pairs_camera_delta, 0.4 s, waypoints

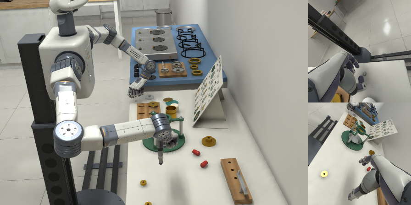R 39 207 1482, 4 89 46, 24 -46 86, 96, tips 15 -9 124, 24 103 125, 6 103 125, -10 40 66, -21 39 59. L -111 -29 2266, 4 89 46, 84 -27 47, 14, tips 17 -26 107, 17 -68 108, 6 -43 74, -10 -40 66, -22 -39 60. Base. Camera 1047, -4 -88 -47

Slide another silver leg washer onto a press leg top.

R: position x=+0 y=+0 z=+0 thumb thumb_x=+0 thumb_y=-1 thumb_z=+0 index index_x=+0 index_y=+0 index_z=+0 middle middle_x=+0 middle_y=+0 middle_z=+0 ring ring_x=+0 ring_y=+0 ring_z=+0 little little_x=+0 little_y=+0 little_z=+0 | L: position x=+2 y=+25 z=+12 rotation rx=+0.6 ry=+0.2 rz=-0.6 grip=+1 thumb thumb_x=+0 thumb_y=+1 thumb_z=+0 index index_x=+0 index_y=+0 index_z=+0 middle middle_x=+0 middle_y=+0 middle_z=+0 ring ring_x=+0 ring_y=+0 ring_z=+0 little little_x=+0 little_y=+0 little_z=+0 | base forward=+0 left=+0 turn_left=+0.0
